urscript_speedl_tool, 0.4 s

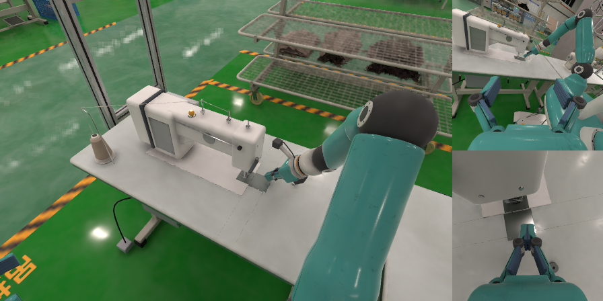R 148 644 518, -48 79 38, 62 0 78, 0. L -330 419 130, 74 13 66, 66 -33 -67, 96. Camera 1357, 0 71 70, 100 0 0

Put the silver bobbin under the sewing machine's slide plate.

speedl(in_tool([-0.009, 0.000, 0.046, 0.00, 0.00, 0.00]), a=5) # right
rq_move(255) # right
speedl(in_tool([0.000, 0.000, 0.000, 0.00, 0.00, 0.00]), a=5) # left
rq_move(0) # left
